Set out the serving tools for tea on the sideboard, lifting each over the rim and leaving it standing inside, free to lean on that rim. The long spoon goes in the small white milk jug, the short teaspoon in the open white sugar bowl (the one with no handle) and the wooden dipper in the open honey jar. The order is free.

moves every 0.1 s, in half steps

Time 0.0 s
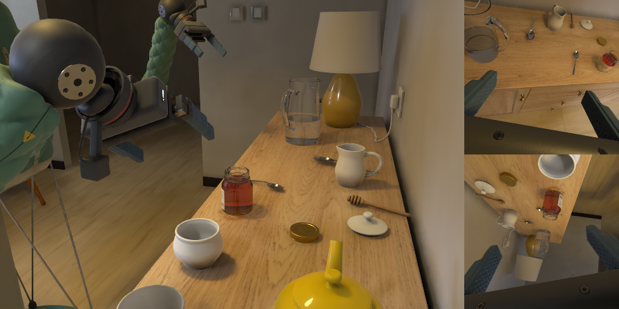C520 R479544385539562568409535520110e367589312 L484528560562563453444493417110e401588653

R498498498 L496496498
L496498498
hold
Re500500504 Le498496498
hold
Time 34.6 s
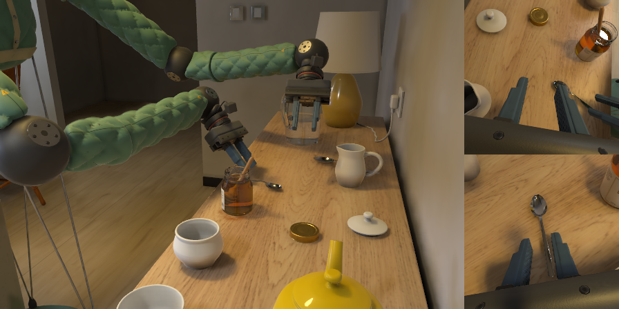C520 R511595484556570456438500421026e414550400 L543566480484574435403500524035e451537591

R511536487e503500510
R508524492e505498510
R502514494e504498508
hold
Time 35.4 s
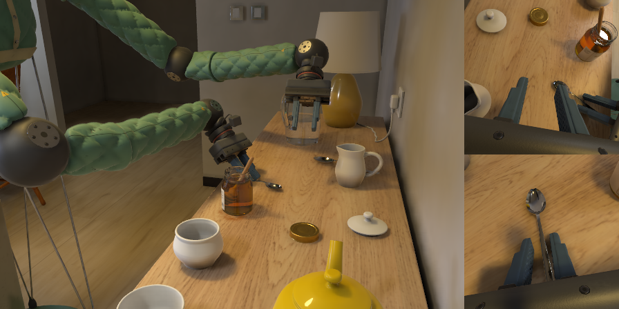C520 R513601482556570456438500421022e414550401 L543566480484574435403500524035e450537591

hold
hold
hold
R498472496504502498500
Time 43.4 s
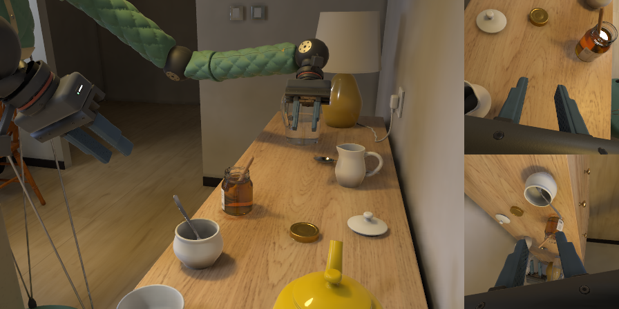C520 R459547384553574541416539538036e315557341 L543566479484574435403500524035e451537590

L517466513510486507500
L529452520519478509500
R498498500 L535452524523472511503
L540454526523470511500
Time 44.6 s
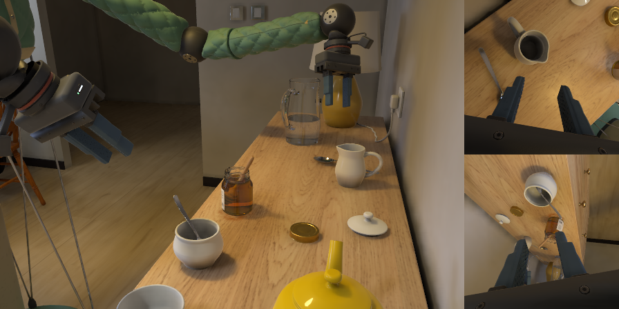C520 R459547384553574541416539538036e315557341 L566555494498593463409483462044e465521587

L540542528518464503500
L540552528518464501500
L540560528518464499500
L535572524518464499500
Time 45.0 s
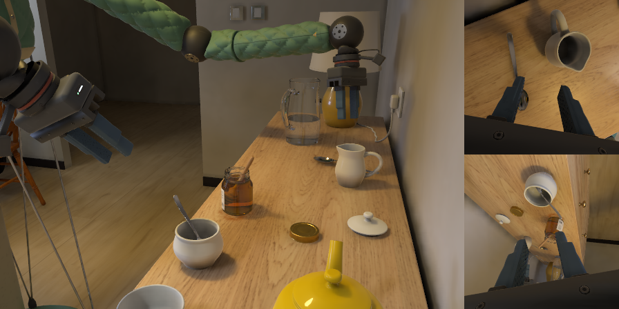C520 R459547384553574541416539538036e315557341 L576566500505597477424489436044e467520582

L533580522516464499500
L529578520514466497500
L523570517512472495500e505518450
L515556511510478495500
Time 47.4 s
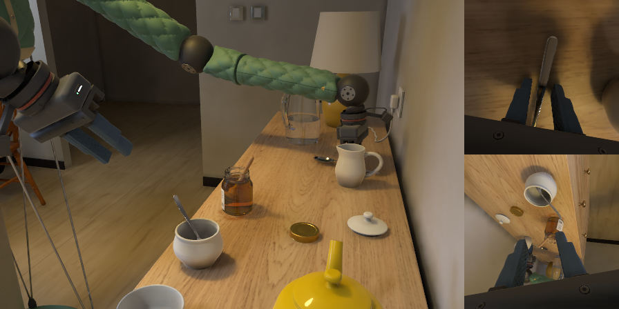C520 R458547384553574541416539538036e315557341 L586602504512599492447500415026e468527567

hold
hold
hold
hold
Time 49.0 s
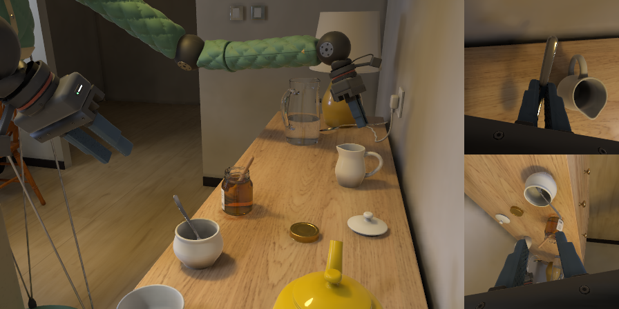C520 R459547384553574541416539538036e315557341 L586567497538587469443496418009e461528586

L492420468476504469500
L492424464476504469500
L490434465476504469500e478528501
L492440462476504469500e476532495
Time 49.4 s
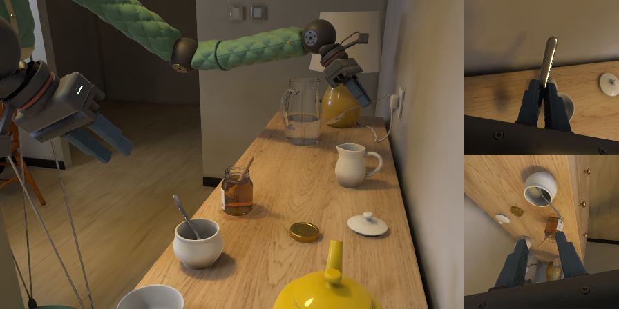C520 R459547384553574541416539538036e315557341 L585552490554571455440495420009e455531592

L490450465476504469500
L492456462478504467500
L490466465478502467500
L488476465478502469500
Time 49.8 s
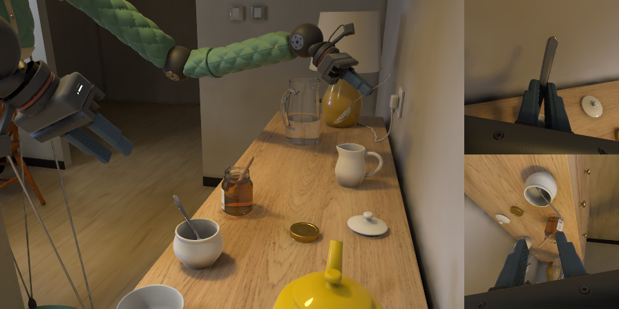C520 R459547384553574541416539538036e315557341 L583544482566549444437497423009e449538591

L488482469476502469500
L488492471478504471500
L489502475483502475500
L491508480487500481500
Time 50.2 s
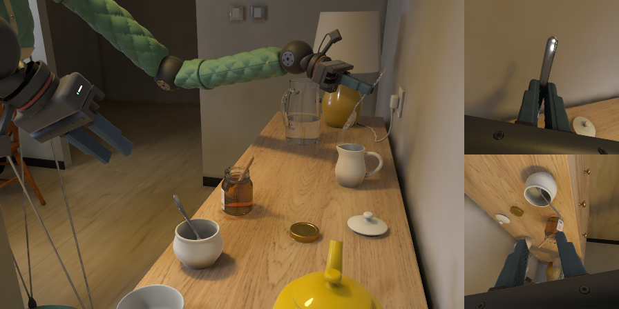C520 R459547384553574541416539538036e315557341 L581542477572529437435498424009e442546588

L491512484491500486500
L496506492496500492500
hold
hold
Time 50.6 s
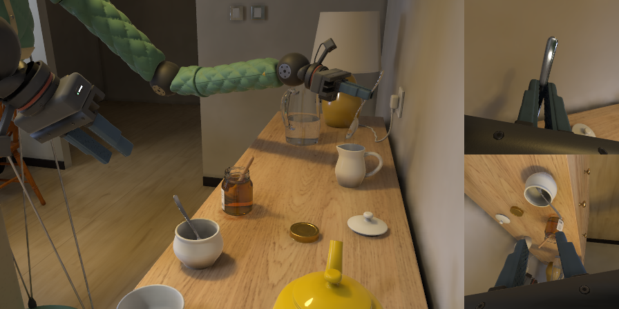C520 R459547383553574541416539538036e315557341 L580544474574519436435500424009e440549586

hold
L498518500
L496542500
L496568500500502498500
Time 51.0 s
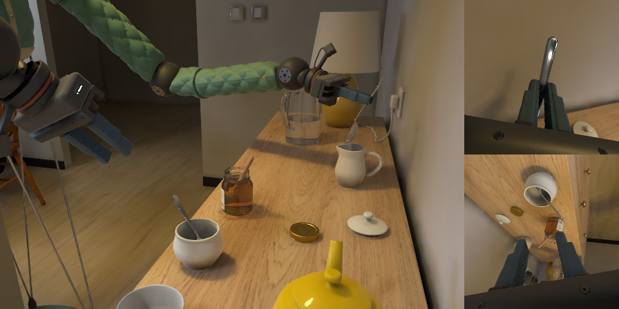C520 R458547383553574541416539538036e315557341 L580548474574520436435499424009e439550586

L496574502
L496572504
L496562504
L496550502
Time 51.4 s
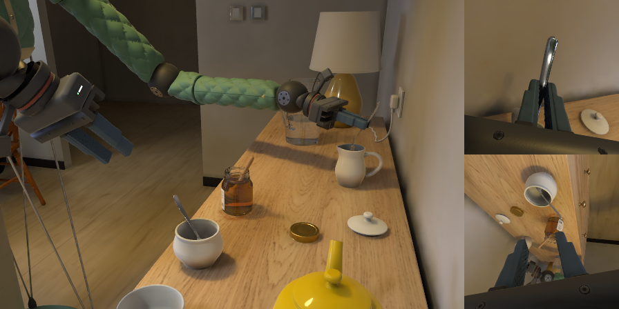C520 R459547383553574541416539538036e315557341 L580564474574519435434500425009e438551586

L496540502
L496530502e514490497
L496520500e516490497
L498508500e514490495
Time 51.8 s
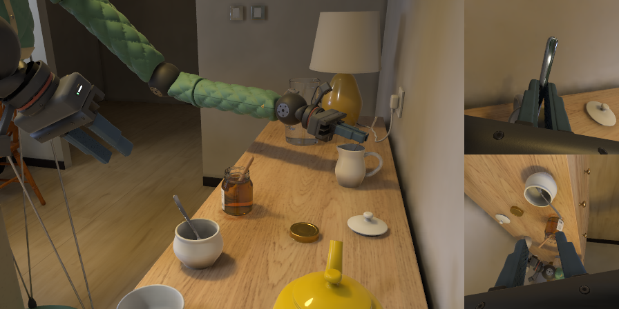C520 R459547383553574541416539538036e315557341 L580571474574519435434500425009e438550586

L498502500e514492495
Le512492495
hold
hold
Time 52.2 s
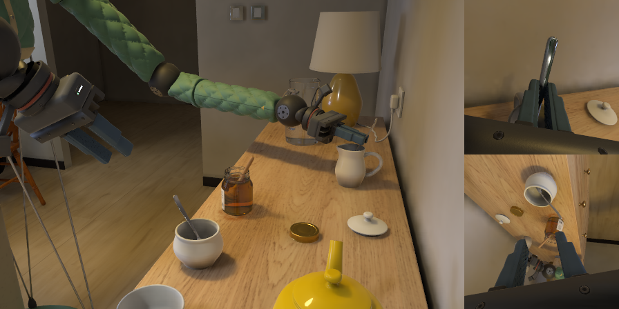C520 R459547383553574541416539538036e315557341 L580572474574519435434500425009e438550586

hold
hold
hold
L496496500
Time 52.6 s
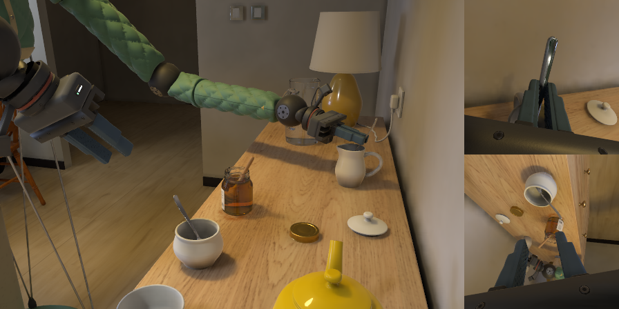C520 R459547383553574541416539538036e315557341 L580572474574519435434500425009e438550586

hold
hold
hold
L498496500500500500527
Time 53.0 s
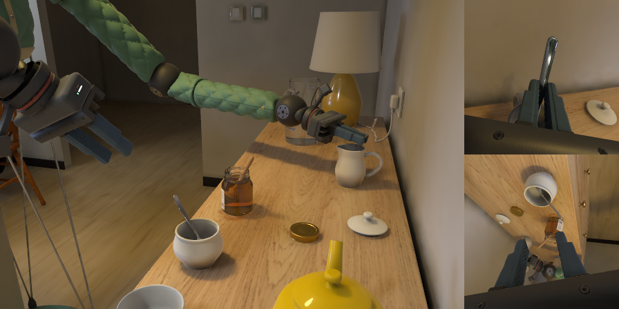C520 R459547383553574541416539538036e315557341 L580571474574519435434500425009e438550586

hold
hold
hold
L488494507
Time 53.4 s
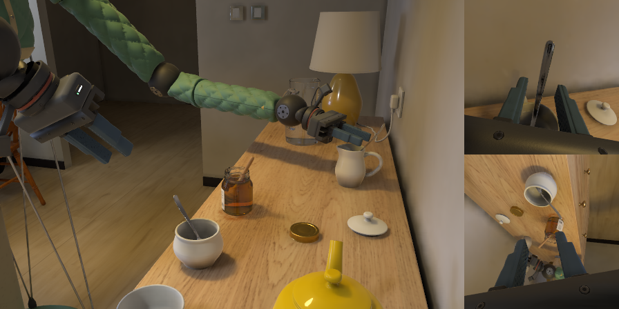C520 R459547383553574541416539538036e315557341 L580571474574519435434500425036e438550586

L475490519
L460484538
L445472553e461504550
L437464564e455500563
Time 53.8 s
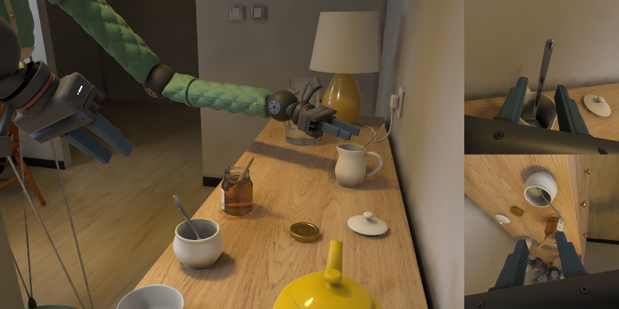C520 R459547383553574541416539538036e315557341 L573569481574519436434500425036e431553593

L438456566e456492567
L444452565e462486564
L450448565e464480566
L455452559e471478560
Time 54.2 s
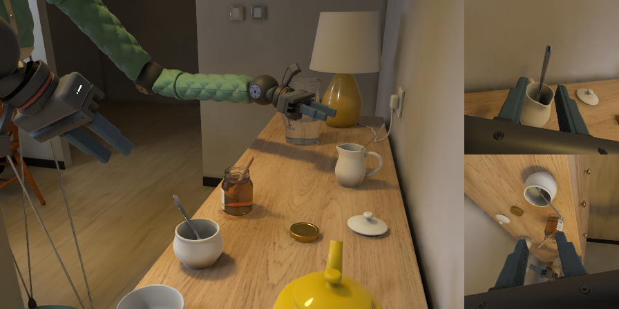C520 R458547384553574541416539538036e315557341 L561560495574519436434500425036e420551607

L463454550e479476551
L476468531e490482533
L489482515e501490514
Le508496500
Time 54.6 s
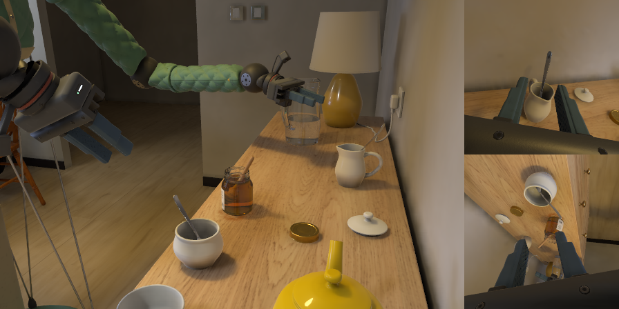C520 R458547384553574541416539538036e315557341 L556553502574519435434500425036e416548615

hold
hold
L496498500
hold
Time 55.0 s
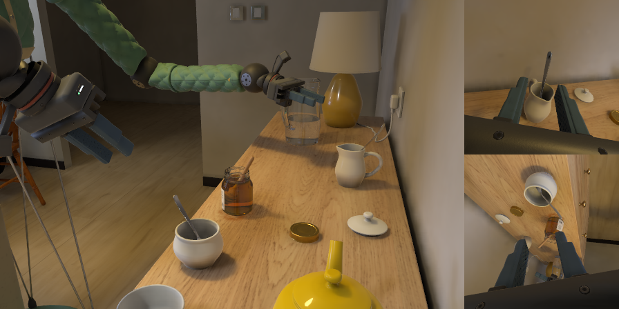C520 R459547384553574541416539538036e315557341 L556553502574519435434500425036e416548615

hold
hold
hold
hold
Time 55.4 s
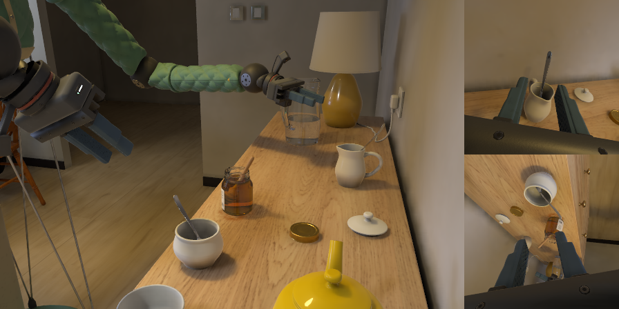C520 R459547384553574541416539538036e315557341 L556553502574519435434500425036e416548615

hold
hold
hold
hold
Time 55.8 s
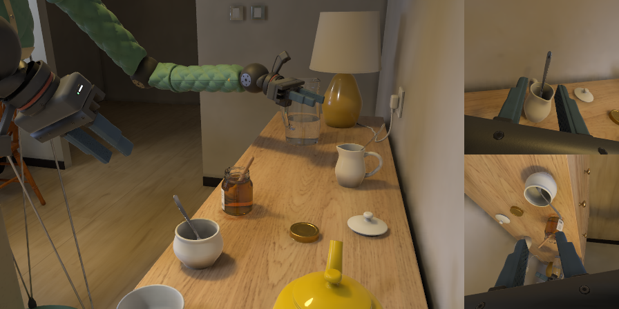C520 R459547384553574541416539538036e315557341 L556553502574519435434500425036e416548615

hold
hold
hold
hold
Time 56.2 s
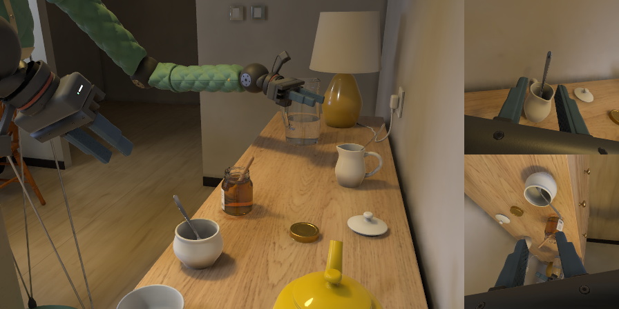C520 R459547384553574541416539538036e315557341 L556553502574519435434500425036e416548615

done
